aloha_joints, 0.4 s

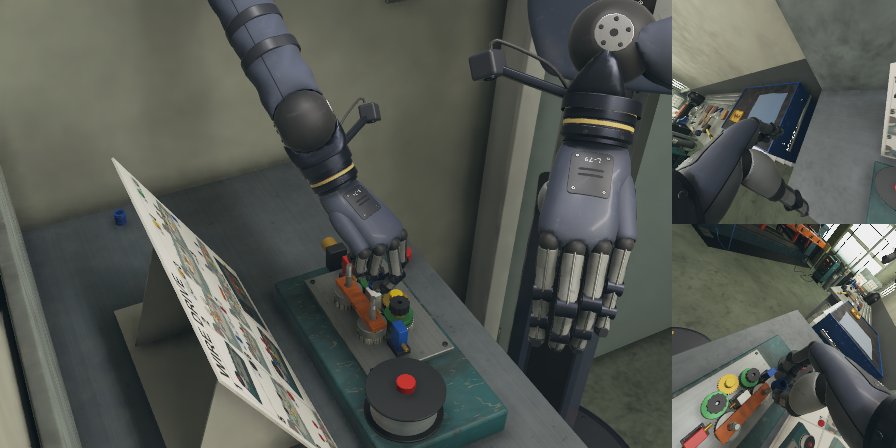R joints 41 88 -85 127 83 -23 -35, 305 -277 1038, -1 0 -100, 45 89 0, 12, tips 15 33 124, 24 60 125, 6 59 125, -10 42 58, -22 41 53. L joints 94 7 -94 101 -123 89 -85, 503 -78 1239, 0 0 -100, -100 0 0, 96, tips 15 12 123, 21 -106 124, 4 -106 125, -13 -107 122, -28 -104 102. Torso joints 931. Camera 1074 -126 1739, -76 -20 -62, -26 97 0
[1.645, 0.128, -1.636, 1.770, -2.154, 1.557, -1.476, 1.00, 0.015, 0.012, 0.123, 0.021, -0.106, 0.124, 0.004, -0.106, 0.125, -0.013, -0.107, 0.122, -0.028, -0.104, 0.102, 0.719, 1.544, -1.489, 2.217, 1.457, -0.408, -0.613, 0.12, 0.015, 0.033, 0.124, 0.024, 0.060, 0.125, 0.006, 0.059, 0.125, -0.010, 0.042, 0.058, -0.022, 0.041, 0.053, 0.931]

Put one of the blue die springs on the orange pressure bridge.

[1.644, 0.128, -1.636, 1.769, -2.154, 1.556, -1.476, 1.00, 0.015, 0.012, 0.123, 0.021, -0.106, 0.124, 0.004, -0.106, 0.125, -0.013, -0.107, 0.122, -0.028, -0.104, 0.102, 0.707, 1.523, -1.496, 2.191, 1.440, -0.388, -0.613, 0.00, 0.016, 0.039, 0.123, 0.023, 0.058, 0.125, 0.007, 0.055, 0.124, -0.010, 0.042, 0.058, -0.021, 0.041, 0.053, 0.931]
